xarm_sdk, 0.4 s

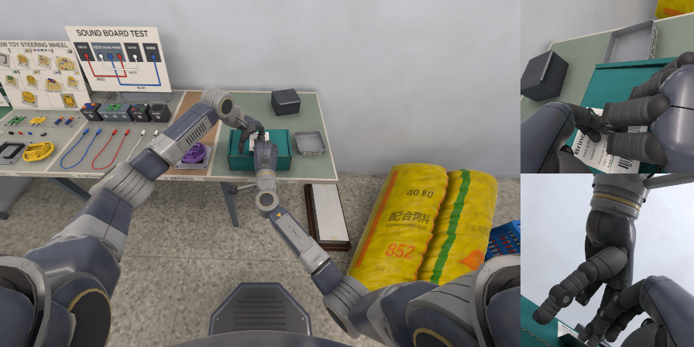R 597 2 113, 85 3 -53, 53 1 85, 18, tips 15 28 125, 24 61 125, 6 61 126, -10 41 66, -21 39 60. L 619 34 107, -5 6 -100, -71 70 8, 83, tips 15 2 125, 24 -96 126, 7 -96 125, -10 -40 66, -21 -39 60. Base. Head 0 54. Camera 105 1 632, 59 0 -81, 0 -100 0
right.set_servo_cartesian([596.7, 1.9, 113.1, 122.1, -0.1, 91.7])
right.set_gripper_position(156)
right.move_thumb(15.2, 28.3, 124.6)
right.move_index(23.8, 60.9, 125.2)
right.move_middle(6.3, 61.0, 125.6)
right.move_ring(-9.9, 40.6, 65.7)
right.move_little(-21.5, 39.5, 59.7)
left.set_servo_cartesian([619.2, 34.2, 107.1, 175.7, 0.4, -135.0])
left.set_gripper_position(739)
left.move_thumb(15.4, 2.5, 124.6)
left.move_index(23.7, -96.5, 125.7)
left.move_middle(6.5, -95.5, 125.2)
left.move_ring(-9.5, -40.1, 65.7)
left.move_little(-20.9, -38.8, 59.8)
base.move(0.0, 0.0, 0.0)
head.move(-0.1, 54.1)

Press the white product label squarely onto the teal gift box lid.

right.set_servo_cartesian([593.7, 2.3, 114.6, 122.2, -0.1, 91.8])
right.set_gripper_position(136)
right.move_thumb(15.3, 30.4, 124.5)
right.move_index(23.2, 61.3, 125.1)
right.move_middle(6.3, 61.1, 125.6)
right.move_ring(-10.0, 40.6, 65.4)
right.move_little(-20.8, 39.6, 59.0)
left.set_servo_cartesian([618.5, 35.5, 99.3, 174.1, 0.1, -134.9])
left.set_gripper_position(774)
left.move_thumb(15.5, 2.5, 124.7)
left.move_index(23.6, -95.9, 125.3)
left.move_middle(6.5, -104.5, 126.2)
left.move_ring(-9.5, -40.2, 65.3)
left.move_little(-20.7, -38.7, 59.8)
base.move(-0.1, 0.0, 0.0)
head.move(0.0, 54.0)
